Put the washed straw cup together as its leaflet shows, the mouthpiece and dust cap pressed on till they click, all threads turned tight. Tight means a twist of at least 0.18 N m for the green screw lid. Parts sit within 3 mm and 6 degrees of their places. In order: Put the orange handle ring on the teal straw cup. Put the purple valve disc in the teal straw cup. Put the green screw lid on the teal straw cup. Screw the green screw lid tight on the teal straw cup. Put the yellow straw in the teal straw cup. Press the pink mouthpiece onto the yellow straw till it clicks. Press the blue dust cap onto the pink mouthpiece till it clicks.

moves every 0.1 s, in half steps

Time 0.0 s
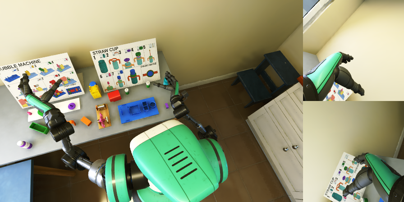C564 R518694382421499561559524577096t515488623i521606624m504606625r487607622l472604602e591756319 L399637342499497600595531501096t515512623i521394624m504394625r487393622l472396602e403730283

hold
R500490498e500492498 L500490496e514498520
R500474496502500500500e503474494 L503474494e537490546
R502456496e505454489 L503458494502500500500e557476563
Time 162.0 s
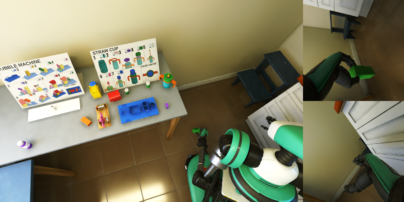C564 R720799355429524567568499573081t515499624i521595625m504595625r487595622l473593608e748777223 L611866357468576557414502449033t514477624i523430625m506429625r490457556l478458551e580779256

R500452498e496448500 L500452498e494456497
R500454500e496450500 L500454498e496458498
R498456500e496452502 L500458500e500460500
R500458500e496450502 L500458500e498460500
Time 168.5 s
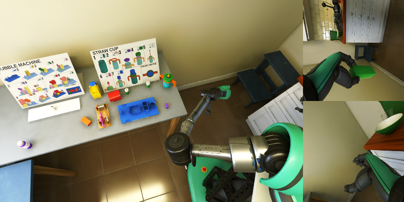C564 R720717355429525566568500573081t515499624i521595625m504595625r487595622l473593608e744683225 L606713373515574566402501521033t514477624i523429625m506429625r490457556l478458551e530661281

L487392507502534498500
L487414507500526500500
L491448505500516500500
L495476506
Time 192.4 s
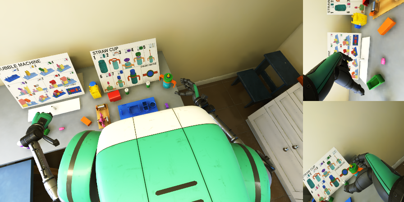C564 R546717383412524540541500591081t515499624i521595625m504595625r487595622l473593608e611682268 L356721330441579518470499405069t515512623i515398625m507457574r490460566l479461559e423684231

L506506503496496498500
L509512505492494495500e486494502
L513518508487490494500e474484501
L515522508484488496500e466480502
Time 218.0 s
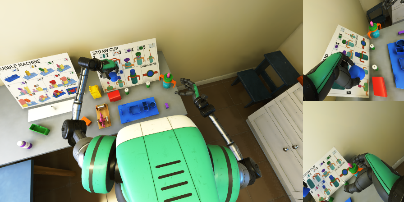C564 R546717384412524540541500591081t515499624i521595625m504595625r487595622l473593608e616713266 L449709399500600499432499426025t516481624i515427625m507455562r490457556l478458551e409700312

L615498517500506500500
L615498517500506500500
L615498515500508500500
L615498515500508500500
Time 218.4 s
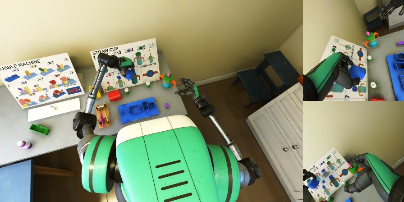C564 R546717384412524540541500591081t515499624i521595625m504595625r487595622l473593608e616714266 L472709403499600499429499430025t515481624i515427625m507455562r490457556l478458551e420700321

L613498515502506500500
L613496517502506498500
L613498517502508498500
L613498517500508500500
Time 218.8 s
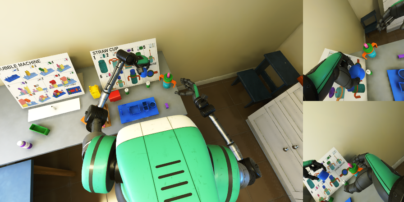C564 R546717384412524540541500591081t515499624i521595625m504595625r487595622l473593608e616714266 L494709407500600499425499433025t515481624i515427625m507455562r490457556l478458551e434699329

L613498515500506500500
L609498514502506500500
L603502514502506500500
L591504512502506500500
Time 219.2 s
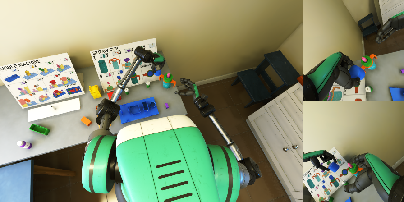C564 R546717384412524540541500591081t515499624i521595625m504595625r487595622l473593608e616714266 L516709410499600499423498437025t515481624i515427625m507455562r490457556l478458551e449694335

L579506511
L567506510502504498500
L559506511t501472493i504528492
L544506507502502500500
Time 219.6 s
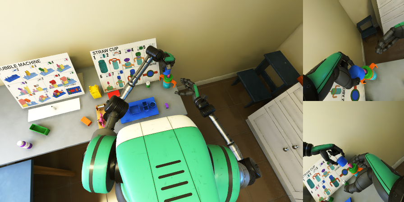C564 R546717384412524540541500591081t515499624i521595625m504595625r487595622l473593608e616714266 L528710412500600499421499438025t515481624i515427625m507455562r490457556l478458551e461690337

L522502502
L506500501
hold
hold
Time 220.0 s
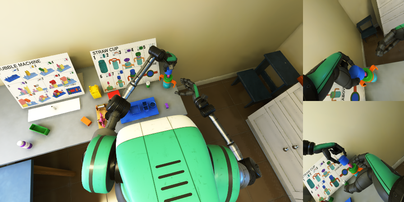C564 R546717384412524540541500591081t515499624i521595625m504595625r487595622l473593608e616713266 L531711413499600500421499439026t514482624i516427625m507455562r490457556l478458551e463689337

L504510498500500498500
L508524497
L506538497
L502542498
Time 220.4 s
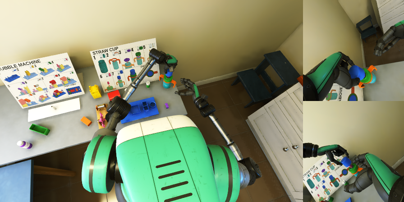C564 R547717384412524540541500591081t515499624i521595625m504595625r487595622l473593608e616713266 L533716412500600500421500439026t514482624i516427625m507455562r490457556l478458551e463691336

L498538500
L498528500
L500514500t503473493i503527492
hold
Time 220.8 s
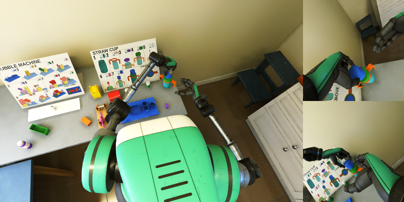C564 R546717384412524540541500591081t515499624i521595625m504595625r487595622l473593608e616713266 L532721412500600500421500439026t514482624i516427625m507455562r490457556l478458551e463693335

hold
hold
L500506500
L500512500
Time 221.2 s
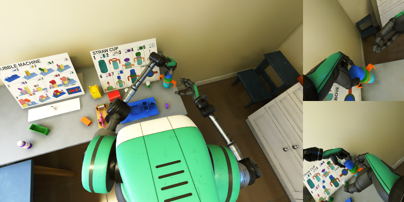C564 R546717384412524540541500591081t515499624i521595625m504595625r487595622l473593608e616713266 L533722412500600500421500439026t514482624i515427625m507455562r490457556l478458551e463693335

L500516500
L500516500
L500518498
L500518498
